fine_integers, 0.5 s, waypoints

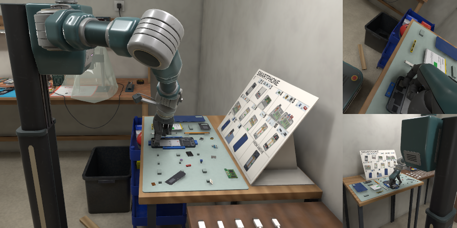R 337 -51 862, -15 -14 -98, 3 99 -14, 34, tips 15 12 111, 16 80 110, 6 43 74, -10 40 66, -21 39 59. Base. Camera 308 -979 1306, 9 94 -33, 100 -8 2
33678,-5076,86243,-626,-29887,2130,3433,1533,1236,11149,1569,8004,11023,620,4333,7391,-1005,4032,6592,-2146,3895,5925,0,0,0

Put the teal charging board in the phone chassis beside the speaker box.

38647,-5947,88050,-883,-30094,1921,1061,1733,2604,10481,1779,6560,10609,621,4371,7365,-1008,4040,6543,-2133,3894,5825,-5,-16,-1
